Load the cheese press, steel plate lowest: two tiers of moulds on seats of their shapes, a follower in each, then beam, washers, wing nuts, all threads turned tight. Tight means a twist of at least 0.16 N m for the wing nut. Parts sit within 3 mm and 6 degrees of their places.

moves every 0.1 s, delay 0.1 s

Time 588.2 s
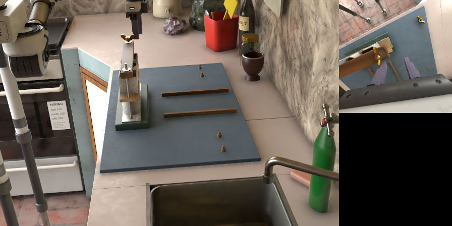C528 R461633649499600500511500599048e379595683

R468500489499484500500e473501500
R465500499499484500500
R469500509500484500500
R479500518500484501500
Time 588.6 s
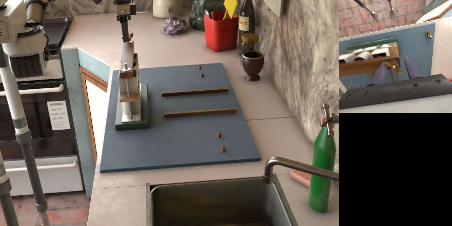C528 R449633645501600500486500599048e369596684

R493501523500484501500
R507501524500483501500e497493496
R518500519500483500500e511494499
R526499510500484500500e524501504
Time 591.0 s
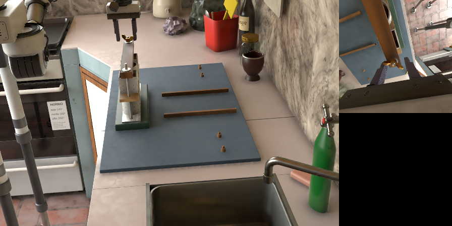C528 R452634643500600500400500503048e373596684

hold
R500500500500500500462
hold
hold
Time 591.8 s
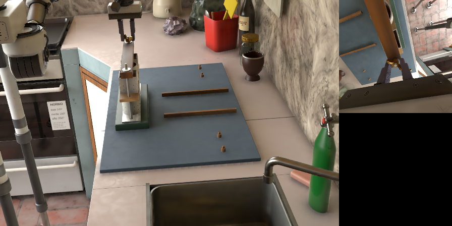C528 R453634643500600501400500503019e374596684

hold
hold
R501500500500500500493
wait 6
R500500501500507500500
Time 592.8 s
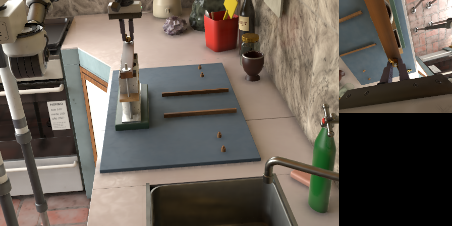C528 R453634643500600501400500502016e374596684

R500500501500516500500
R500500500500525500500
R500500500500531500500
R500500500500534500500e504507503
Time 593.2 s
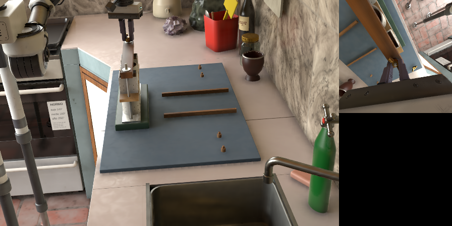C528 R453634643500600500407500536016e377602686

R500500500500536500500e500500500
R500500500500536500500e498497499
R500500500500536500500e499498499
R500500500500536500500e501503501
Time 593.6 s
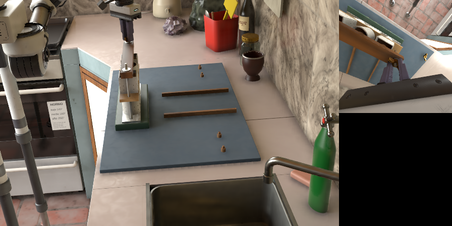C528 R453634643500600500433500574016e377602686

R500500500500536500500e500500500
R500500500500536500500e500500500
R500500500500537500500e498497499
R500500500500537500500e500500500
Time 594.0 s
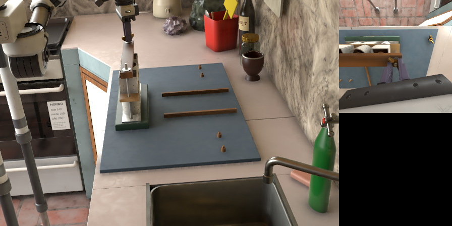C528 R453634643500600500487500599016e376602686

R500500500500536500500e498497499
R500500500500536500500e501501500
R500500500500536500500e501501500
R500500500500536500500e501500500
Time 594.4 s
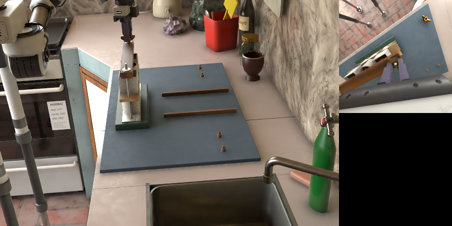C528 R453634643500600500540500592016e377602686

R500500500500535500500e499497499
R500500501500530500500e498495498
R500500501500525500500
R500500501500522500500e504507502
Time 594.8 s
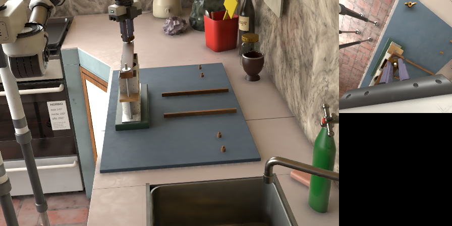C528 R453634643500600500573500568016e376601685

R500500501500520500500e501499499
R500500501500519500500e497492497
R500500501501519500500
R500500501501519500500
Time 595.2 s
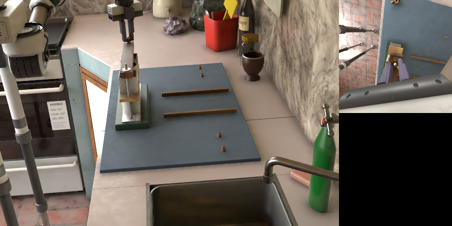C528 R453634643500600500592500540016e376601686

R500500501500519500500e500500500
R500500501500519500500e496492497
R500500501500519500500
R500500501500519500500e503506502
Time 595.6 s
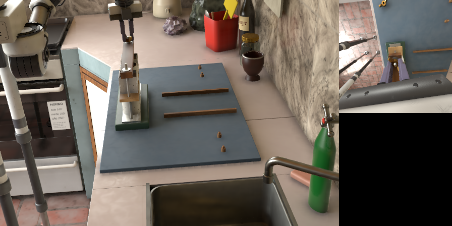C528 R453634643500600500599500516016e376601686

R500500501500519500500e503506502
R500500501500520500500e498495498
R500500501500519500500e497492497
R500500501501514500500
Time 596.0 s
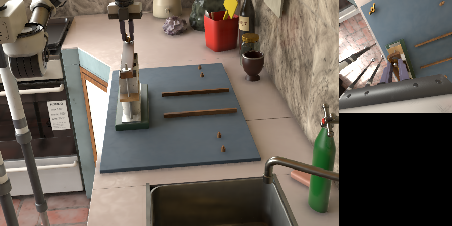C528 R453634643500600500599500484016e376601686

R500500501501510500500
R500500500500497500500
hold
hold
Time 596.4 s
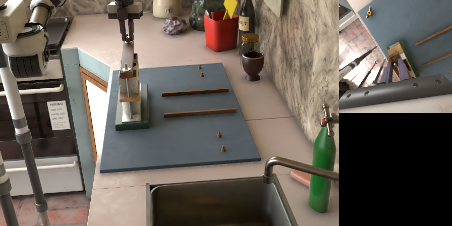C528 R453634643500600500598500482016e377601686

hold
hold
R500500500500500500511
hold
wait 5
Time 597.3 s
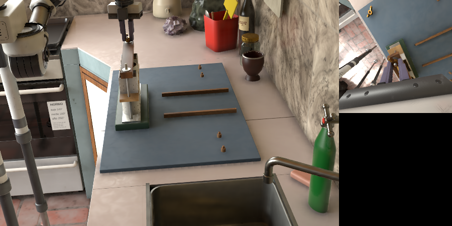C528 R453634643500600500598500482021e376601686

hold
R500496500
R500487500
R500480502500497500500e499487495
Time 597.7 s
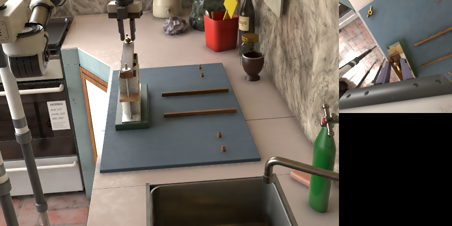C528 R453633643500600500598500482027e376601686

R499478507500491500500
R497482511500485500509
R496493513500482500500
R496503514500481500500e486495497
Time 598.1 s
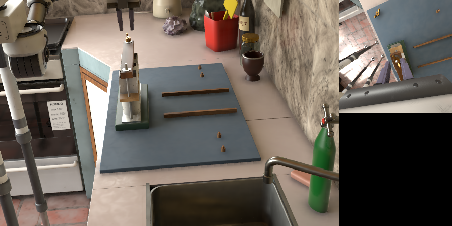C528 R452624646500600500600500498027e375596684

R497509514500481500500e486496497
R496510513500481500500e486498498
R496511513500481500500e487499498
R496512514500481500500e489504501
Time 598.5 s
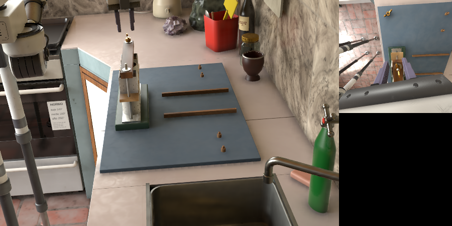C528 R451629653500600500596500530036e367594682

R496513514500481500500e491508503
R497513514500482500500e493511504
R497512514500482500500e493510503
R497512514500481500500
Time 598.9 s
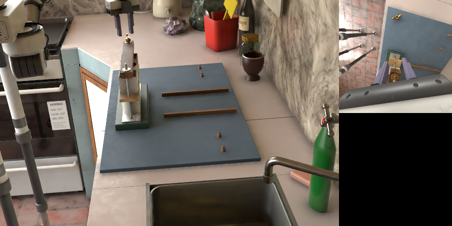C528 R449634658500600500586500552036e365597684

R496513514500481500500
R496512514501481500500
R496512514500481500500e490498497
R497512513500481500500
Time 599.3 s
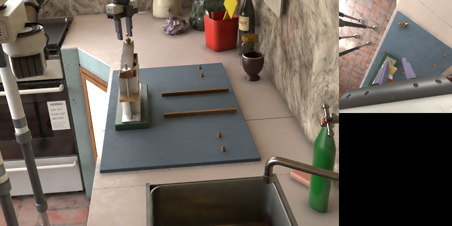C528 R448640665500600500565500576036e360599683

R496513514500481500500
R497512514500481500500
R496512514500481500500e492498497
R496512514501481500500
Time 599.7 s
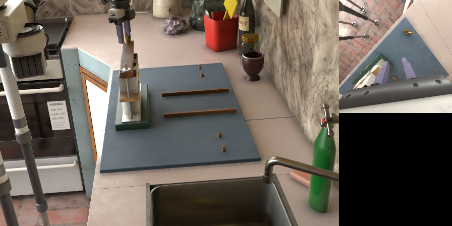C528 R446645671500600500540500592036e357599683

R496512513501481500500
R497512514500481500500
R497512514500482500500e495508502
R496513514500482500500e496516505
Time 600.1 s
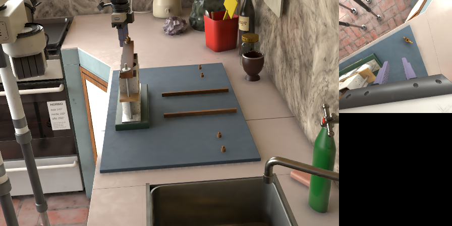C528 R445650677500600500516500599036e355599682

R496513514500481500500
R496512514500481500500
R497512514500481500500
R497512513500481500500
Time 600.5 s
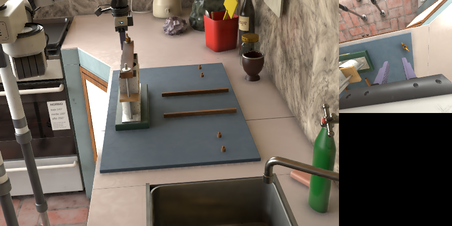C528 R444656684500600500484500599036e353604684

R496513514501481500500
R496515514501481500500e496500499
R496519514500481500500e497502500
R497522513500483500500e497505501
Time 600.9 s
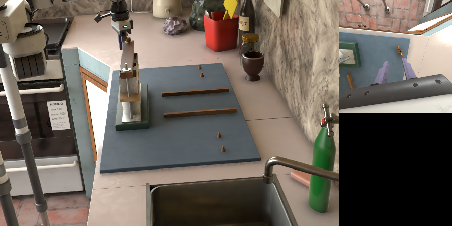C528 R442662690500600501457499590036e351605684

R497525510500486500500e498508502
R498524507500490500500e499509502
R499520503
R500513501
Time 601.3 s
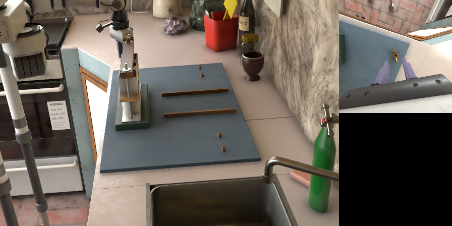C528 R441672693500600501444499583036e351607684

R500506500
hold
hold
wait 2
R500507500
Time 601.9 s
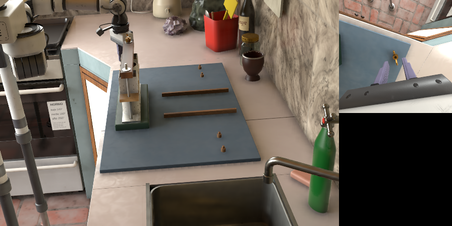C528 R441674693500600501444499583036e351609685

R501515500
R501521500
R500521500
R499517500e499505501
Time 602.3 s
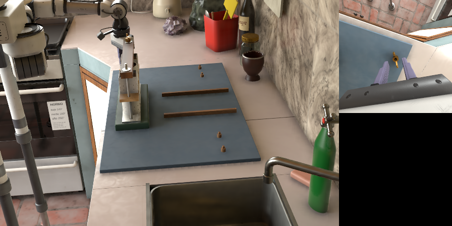C528 R441681693500600501444499583036e351614686

R499512500
R500506500
hold
hold
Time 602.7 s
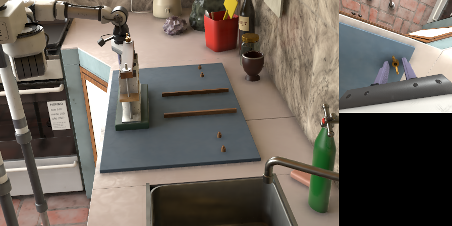C528 R441685693500600501444499583036e351614686

R500500500500500500474
hold
hold
hold
hold
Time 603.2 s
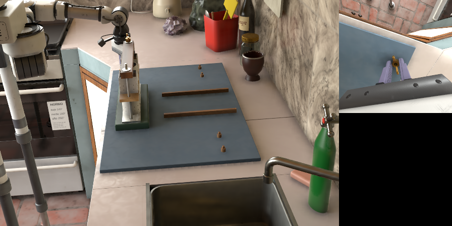C528 R441685693500600501444499583018e351614686

hold
hold
R500500500500500500492
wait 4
R501490500
R503479499500501500500
R510470494500505500500
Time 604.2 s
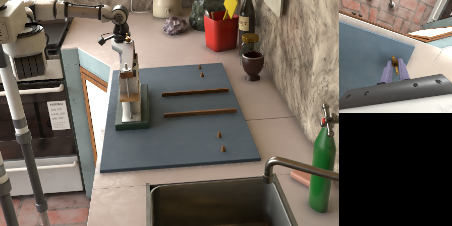C528 R442681693500600501445499583017e351613686

R520466488500511500500e517484501
R528468484500515500500e526483502
R533473481500517500500
R534479480500519500500
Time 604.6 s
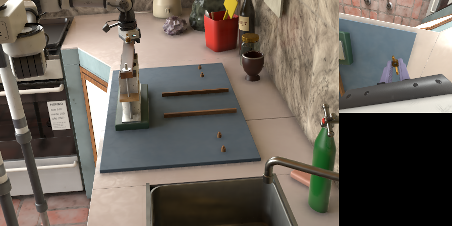C528 R451669688500600501459499591017e358608686

R535482480500519500500
R535484480500519500500
R535485479500519499500e535495500
R534485479500518499500e534494498
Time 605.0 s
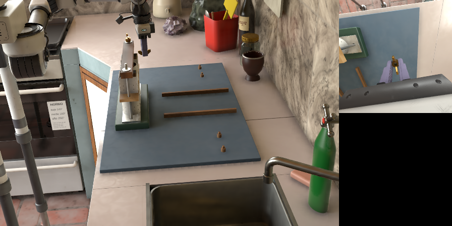C528 R466661678500600501487499599017e373606687

R532484479500518500500e534495497
R527484477500519500500e530495496
R521484474500519500500
R514484472500518500500
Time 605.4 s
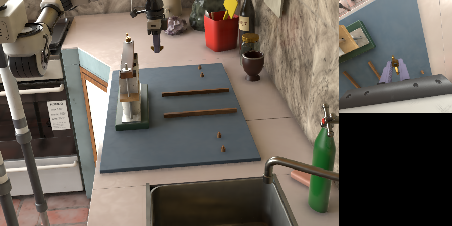C528 R478654668500600501515499599017e387604686

R508485469500518500500
R501485466500519499500e509494496
R495484465500519500500e505492496
R491484463500519500500e504494497
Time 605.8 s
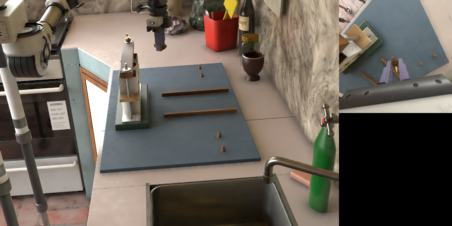C528 R480647654501600501542499591017e394602684

R489484462499519500500e505495497
R488485461499518500500e506493496
R488484461500518501500e508492495
R488484461500519501500e511493494
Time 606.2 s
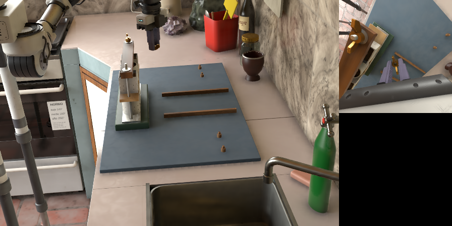C528 R475641637501600500565499576017e396599682

R489484462500519500500e512494494
R489484462499519500500e513494494
R488485462499518500500e515495493
R488485462500518500500e517493491
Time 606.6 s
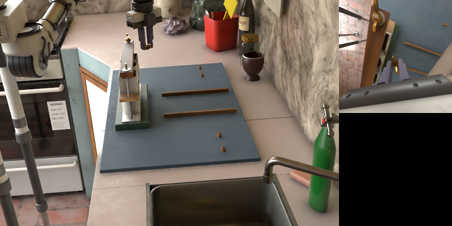C528 R469633619501600500586499552017e402595678

R488485462500519500500e518492489
R489484462500519501500e520492488
R489484461500519501500e521492487
R489484461499519500500e522491485
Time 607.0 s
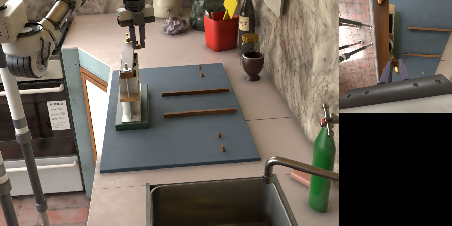C528 R464627604500600500596500529017e408592675

R488486462499518500500e522492484
R488490463500518500500e522493483
R489495464500518500500e523495482
R491503470500515500500e520499486
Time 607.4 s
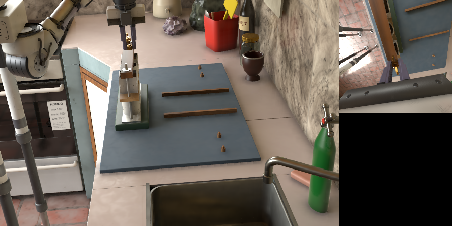C528 R458622588500600500600500502017e418589667

R493512478499510500500e515503491
R496515488499505500500e509505497
R499513496e504505500
R500508500500501500500e501503501
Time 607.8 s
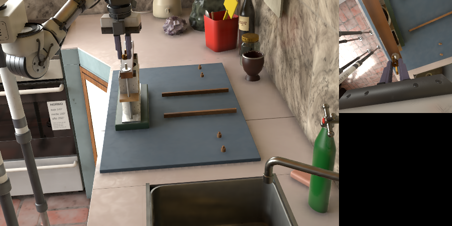C528 R455627580500600500599500489017e424590663

hold
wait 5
R500501500
R500503500
R500505500
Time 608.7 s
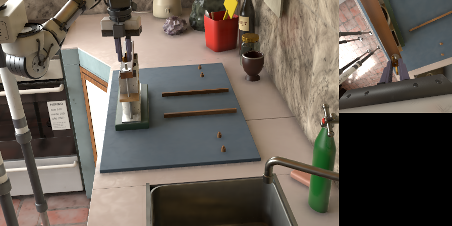C528 R455628580500600500599500488017e424590664

R500505500
R500505500
R500506500
R500506500
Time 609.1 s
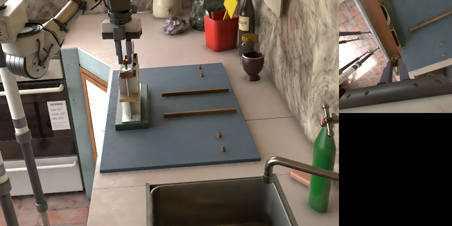C528 R455630580500600500599500488017e425591664

R500505500
R500505500
R500506500
R500506500
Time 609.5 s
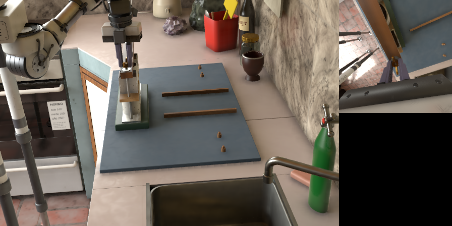C528 R455633580500600500599500488017e425592664

R500500500
hold
hold
hold
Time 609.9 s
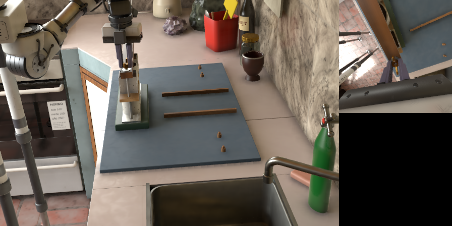C528 R456633580500600500599500488017e425592664

hold
hold
R500500500500500501531
hold
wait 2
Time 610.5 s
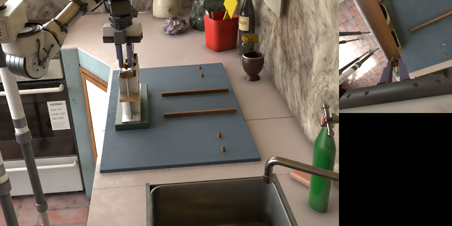C528 R456633580500600500599500488024e425592664

hold
hold
R501500500
R505499500
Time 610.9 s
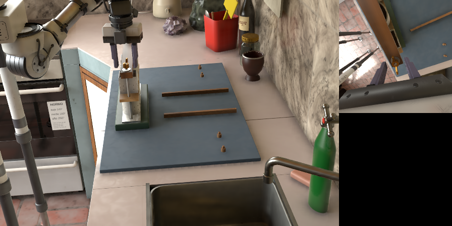C528 R456633580499600500599501488048e425592664

R508499504500498500500
R508500516500492500500
R510500525500486500500
R517499520500483499500e488496506
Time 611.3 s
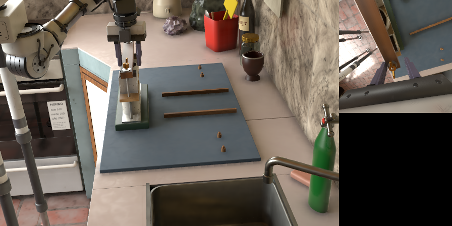C528 R459633584499600500600501496048e424593665

R523500508501483499500e499492496
R522501492501484500500e515498488
R517501481500484500500e523502484
R508500475500484500500e520498483
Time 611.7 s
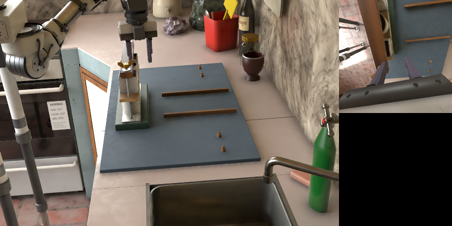C528 R468633584499600500597500523048e427592663

R498500474500483499500e516498485
R485500480500483499500e509501493
R477500492500484500500
R472500507500484500500e487502512
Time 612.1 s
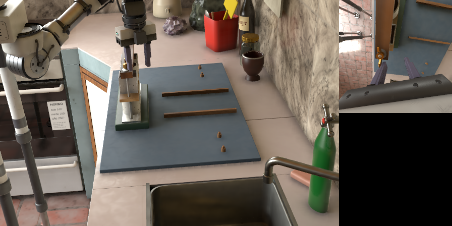C528 R464633576500600500590500544048e431592659

R473500518500484500500e484512520
R479500527499484501500
R489500531499484501500
R501500529500484500500
